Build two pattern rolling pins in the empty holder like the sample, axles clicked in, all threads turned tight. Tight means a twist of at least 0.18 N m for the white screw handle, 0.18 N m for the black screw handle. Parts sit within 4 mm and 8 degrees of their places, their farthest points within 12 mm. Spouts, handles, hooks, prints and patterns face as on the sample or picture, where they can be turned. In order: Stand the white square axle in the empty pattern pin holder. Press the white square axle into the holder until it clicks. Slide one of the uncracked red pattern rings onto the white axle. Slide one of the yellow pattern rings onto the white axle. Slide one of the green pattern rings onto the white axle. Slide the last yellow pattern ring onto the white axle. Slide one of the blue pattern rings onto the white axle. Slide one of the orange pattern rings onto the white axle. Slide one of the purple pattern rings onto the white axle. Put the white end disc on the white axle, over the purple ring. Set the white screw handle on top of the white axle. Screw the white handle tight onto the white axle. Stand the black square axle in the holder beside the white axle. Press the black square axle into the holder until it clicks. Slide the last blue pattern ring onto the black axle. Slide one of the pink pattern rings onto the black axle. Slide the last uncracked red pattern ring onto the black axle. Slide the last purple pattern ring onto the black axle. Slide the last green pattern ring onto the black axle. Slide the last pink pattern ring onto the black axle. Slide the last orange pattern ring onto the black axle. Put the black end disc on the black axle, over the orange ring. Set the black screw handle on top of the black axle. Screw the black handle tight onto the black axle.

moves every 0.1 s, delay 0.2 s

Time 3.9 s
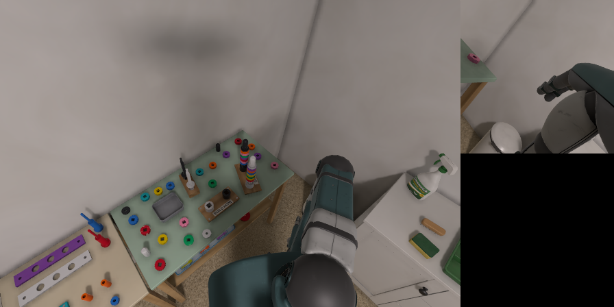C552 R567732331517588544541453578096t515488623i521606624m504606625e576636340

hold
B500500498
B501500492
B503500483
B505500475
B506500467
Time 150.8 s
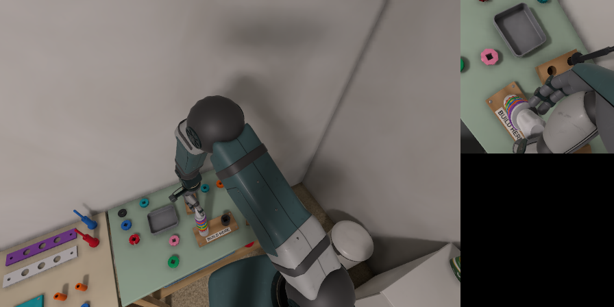C552 R470705341548580463436560548046t515517624i524577625m506577625e494569317

R500500494500441500500
R501500494500442500500
R503500494500442500500
R504499495500441500500
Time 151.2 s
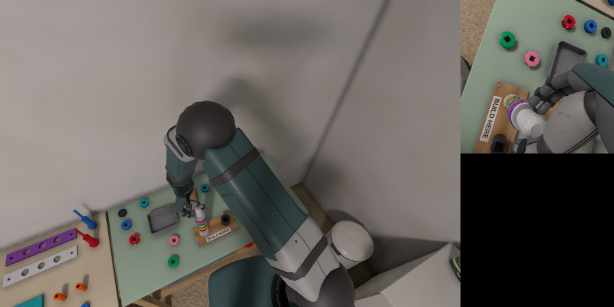C552 R470706341558580515423560481046t515517624i524577625m506577625e491568313

R505499496500441500500
R506500497500442500500
R506500499500442500500
R506500500500441500500
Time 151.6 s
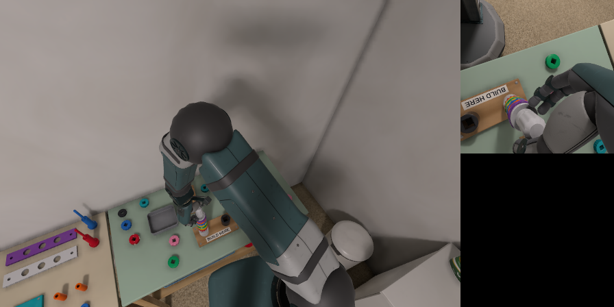C552 R471705340525580555466560428046t515517624i524577625m506577625e491565310

R506500501500445500500
R505500502500454500500
R503500501500468500500t500512500i500489500m500489500
R501500501500485500500
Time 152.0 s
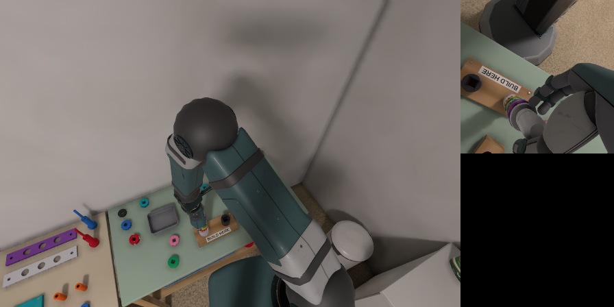C552 R471705340476580555532560427046t515517624i524577625m506577625e494563311

Ri500489500m500489500
Rt501502499i499503500m500501499
Rt501507498i499502499m500500498
Rt501510497i499500499m500498498
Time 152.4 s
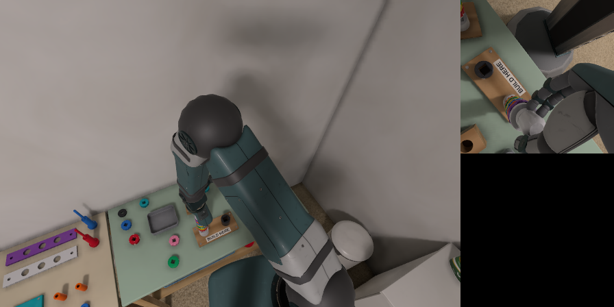C552 R472705340465580549546560435035t515521625i525569626m506571626e494563311

R500500499500509500500
R498500498500525500500t500509498i499495499m500494499
R496500498500540500500t501509499
R495500498501551500500
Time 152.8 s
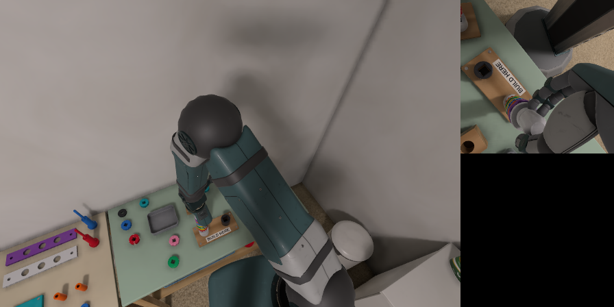C552 R471705340471580552539560430034t515523624i524571625m506573625e493563310

R494500499501557501500i500497500
R494500501501559500500
R494500502500559500500
R495500504501559500500
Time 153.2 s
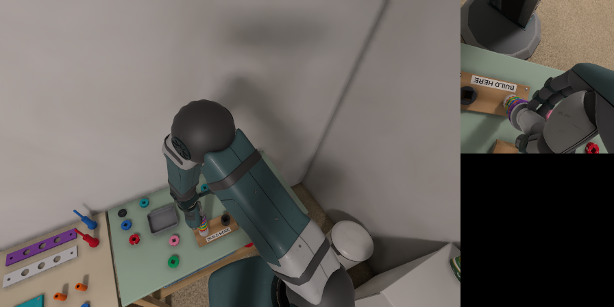C552 R471706340516580558479560423034t515523624i524570625m506572625e491566310

R496500505501559500500
R497500505501559500500
R499500506501558500500
R500500506501558500500
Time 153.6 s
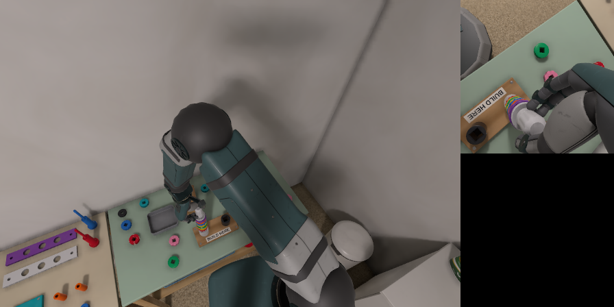C552 R470706341556580523427560469034t515522624i524570625m506573625e491568313

R501500505500559500500
R503501506500559500500
R504501505500559500500
R505500504500559500500
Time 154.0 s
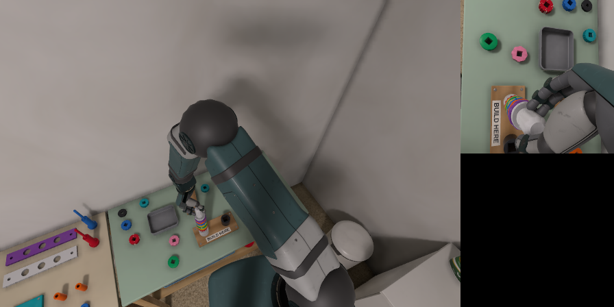C552 R470706341553580472430560538034t514523624i524570625m506573625e494569317

R505500503500558500500
R506500501499558500500
R506500500499559500500
R506501499499559500500
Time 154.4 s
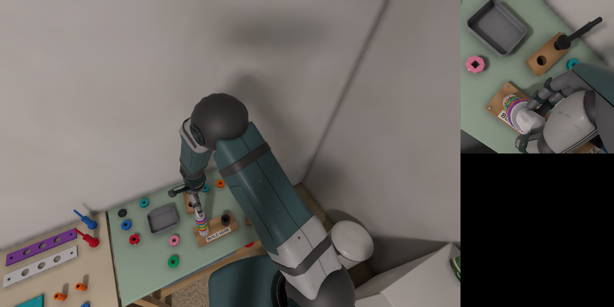C552 R471706342511580441485560579034t514523624i524570625m506572625e499567319

R506501497499559500500
R505500496499559500500
R504500495499559500500
R503501494499558500500
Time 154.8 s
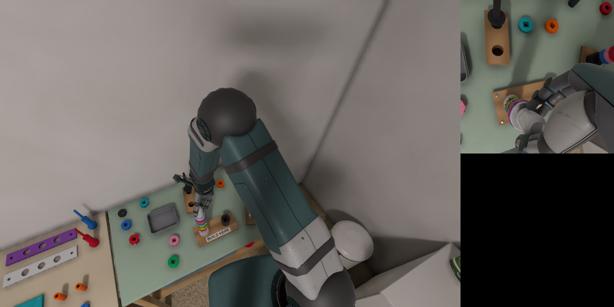C552 R472706341460580455552560561034t515523624i524570625m506573625e500564318

R501501494499558500500
R500500494499559500500
R499500494500555500500
R498501495500547500500
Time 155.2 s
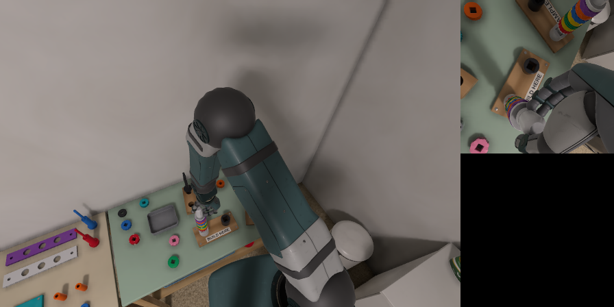C552 R472706341440580502580560498034t515523624i524570625m506573625e498563315

R499500497500533500500
R500500499500515500500
hold
hold
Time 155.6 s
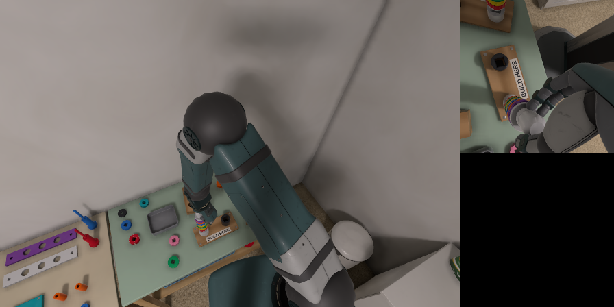C552 R472706340452580535565560453034t515523624i524570625m506572625e496563312

Rt500507499i500498499m500496499
Rt500502500i500499500m500499500
Rt500499500i500501500m500501500
Rt500497500i500503500m500504500
Rt500496500i500505500m500506500
Rm500504500
Ri500503500m500501500
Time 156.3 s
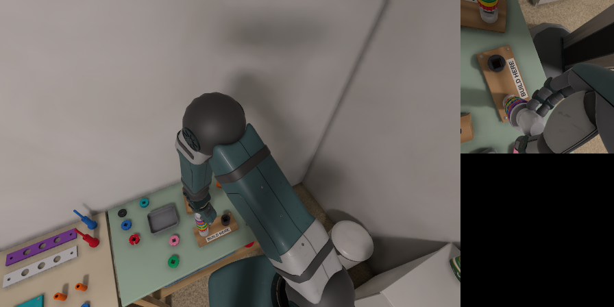C552 R472706340452580535564560453039t514520624i524572625m506575625e496563312

Ri500503500
R500500500500497500500t501499500
R501500502500484500500
R502500504500468500500
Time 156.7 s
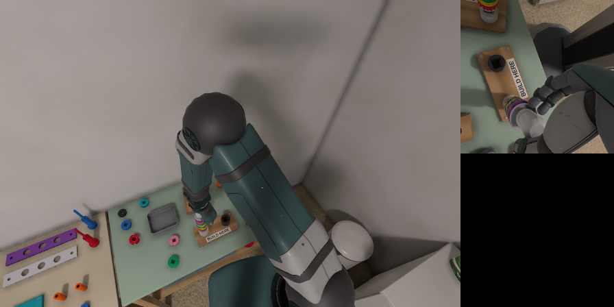C552 R472706340451580535565560453044t514518624i524576625m506577625e496563313

R502500505500454500500t500499500
R501500506500446500500
R499500506500442500500
R498500506500441500500m500501500
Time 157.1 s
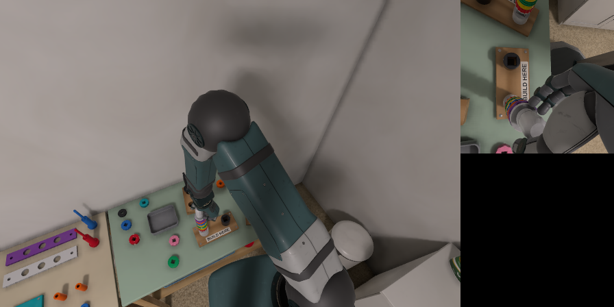C552 R472706341440580505580560493046t515517624i524577625m506577625e499563316

R497500505500441500500
R496500504500442500500
R495500503500441500500
R494499502500441501500
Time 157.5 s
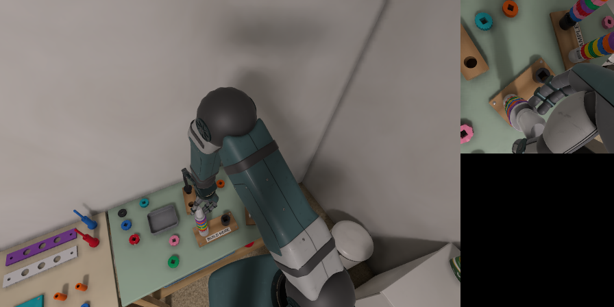C552 R472706341459580456555560557046t515516624i524577625m506578625e500566319

R494500501500441500500
R494500499500441500500
R494500498500441500500
R495500497500442500500
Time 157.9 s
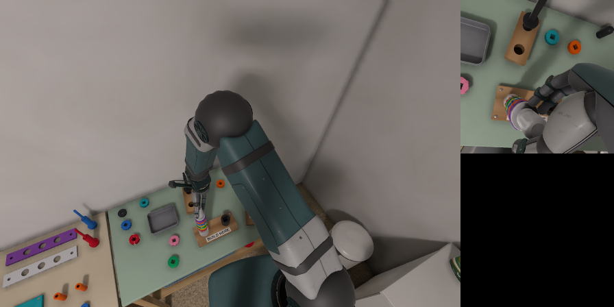C552 R471706341515580441481561577046t515516624i524577625m506578625e497568319

R496500496500442500500
R497500495500441500500
R498499494500442500500
R499499494500442500500
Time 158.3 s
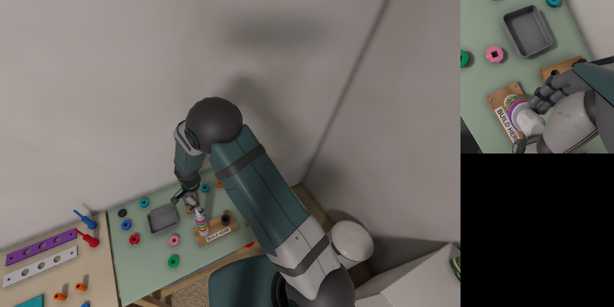C552 R470706341555580475428560533046t515516624i524577625m506578625e493570317

R501500494500441500500
R502500494500441500500
R503500494500442500500
R505500495500441500500
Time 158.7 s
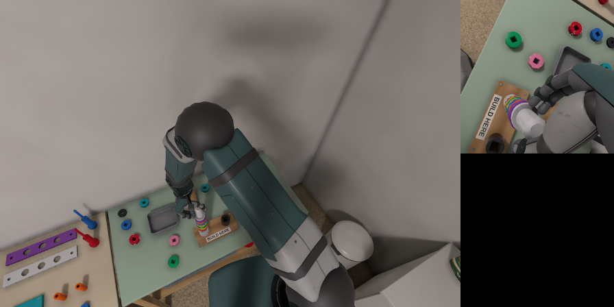C552 R470706341557580521425560473046t515516624i524577625m506578625e490568313

R506500497500441500500
R506500498500442500500
R506500499500442500500
R506500500500443500500
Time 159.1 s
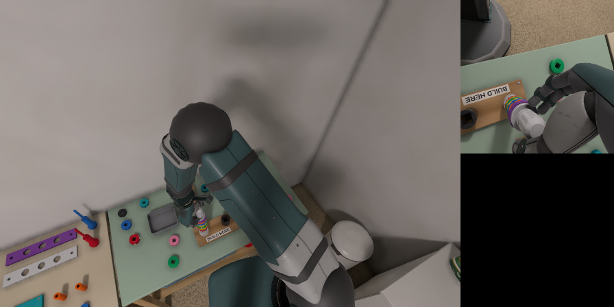C552 R471706340519580557474560424046t515516624i524577625m506578625e491565310

R505500501500450500500
R504500502500460500500t500506500i500494500m500494500
R502500502500477500500t500512500i500488500m500488500
R501499501500492500500t500512500i500488500m500488500
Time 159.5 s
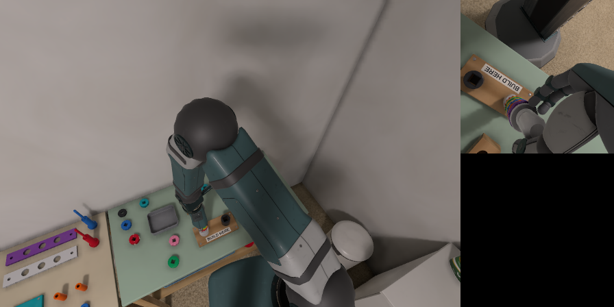C552 R471706340473580554536560429046t515516624i524577625m506578625e493564311

Rt500501500i499502500m500501500
R500500500t500505498i499503499m500500498
Rt501509497i499500499m500498497
R500500499500503500500t500505499i499499500m500499499
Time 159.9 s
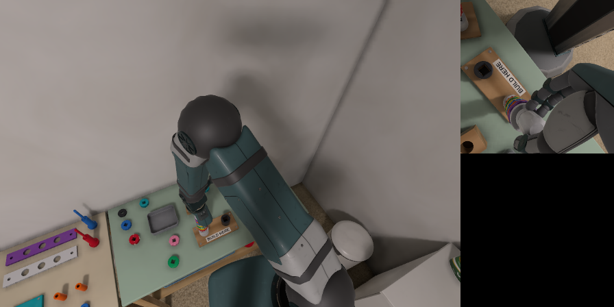C552 R472706340466580549546560434036t515521625i524571626m506572626e494563311

R499500498500517500500t500506499i500496499m500496499
R497500498500533500500t500507499m500495499
R495500498500546500500t501509498i500496499
R494500499500554500500
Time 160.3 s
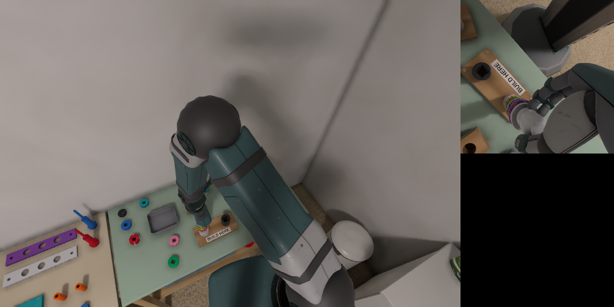C552 R471706340475580555533560427034t515522624i524571625m506572624e493564310

R494500500501558500500
R494500501501559500500t501509499
R495500503501559500500
R496500504501559500500
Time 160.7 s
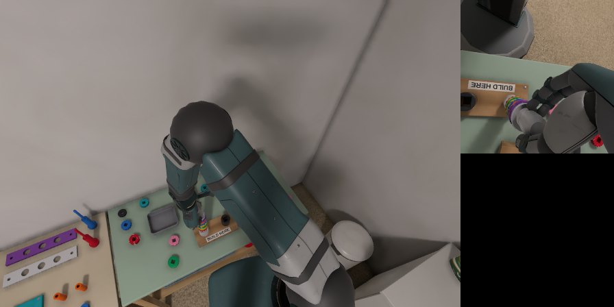C552 R471706340524580555470560426034t515523624i524570625m506572624e490567311

R497500505501559500500
R498500506501559500500
R499500506501558500500
R500500506501558500500
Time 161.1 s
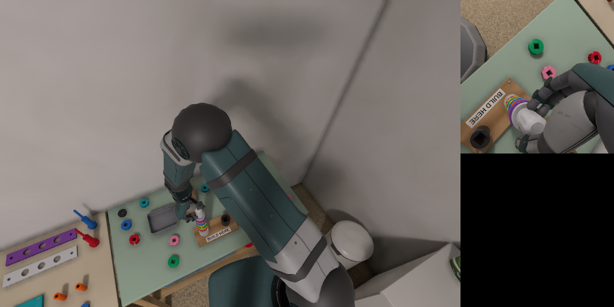C552 R470706341558580516424560478034t514523624i524570625m506572625e491569314

R502500506500559500500
R503500505500559500500
R504500504500559500500
R505500503500559500500
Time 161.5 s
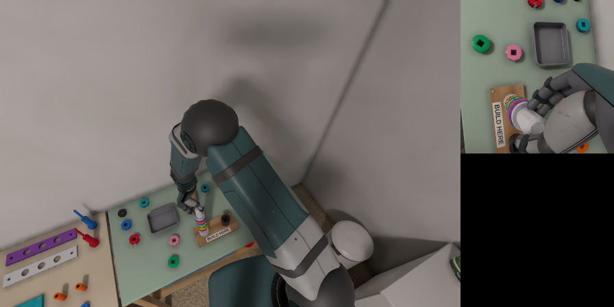C552 R471706341549580466435560546034t514523624i524570625m506572625e495569318

R506501502499558500500
R506501501499558500500
R506500500499559500500
R506500498499559500500
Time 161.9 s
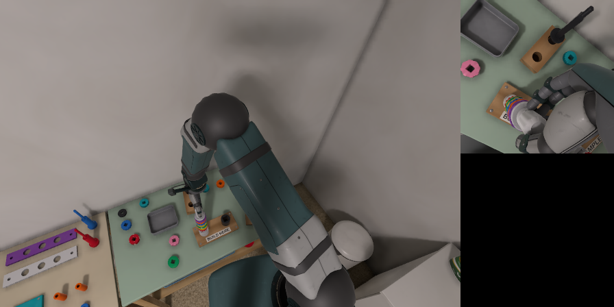C552 R471707342504580440494560580034t514523624i524570625m506572624e499568320

R506501497499559500500t503509498i499497500m500495499
R505501496499558500500
R503500495499558500500
R502500494499559500500
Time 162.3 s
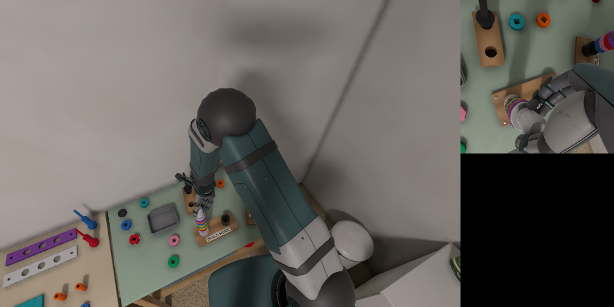C552 R472707341455580460558560554034t515523624i524570625m506572625e500565318

R501501494499559500500
R500501494500557500500
R499500495500551500500
R498500496500540500500
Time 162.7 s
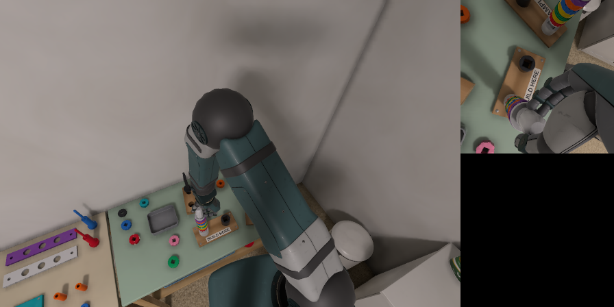C552 R472707341440580509579560489034t516523624i524571625m506572625e497564315

R499500498500523500500
Rt500509498
hold
hold
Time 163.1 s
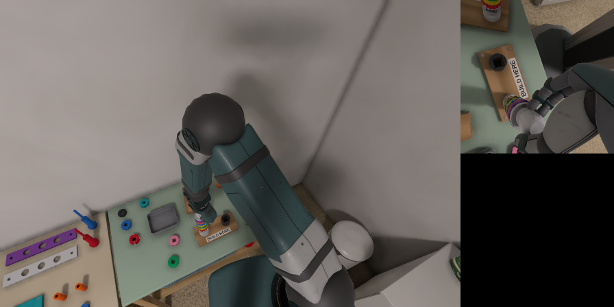C552 R472707340452580535565560453034t516523624i524570625m506572625e495564313

Rt500504500i500498500m500498500
Rt501500500i500500501m501500500
Rt500498500i500502500m500502500
Rt500496500i500504500m500505500
Ri500504500m500504500
Ri500503500
Ri500503500
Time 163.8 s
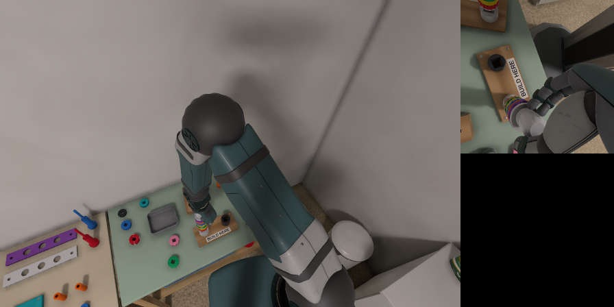C552 R472707340452580535565560453041t515519624i524574626m506576625e495564313

Rt500499500m500501500
hold
Rt500499500
R501500501500493500500t500499500
R502500502500479500500
R502500504500463500500
